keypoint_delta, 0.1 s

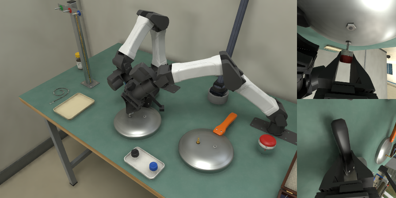R -19 769 977, 52 81 -27, 73 -59 -36, 28. L -113 726 840, -74 66 13, -18 0 -98, 31. Camera 1653, -2 62 78, 100 4 0

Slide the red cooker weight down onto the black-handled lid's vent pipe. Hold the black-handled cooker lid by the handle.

R500500500507494496493506504 L499501500502499511498499491
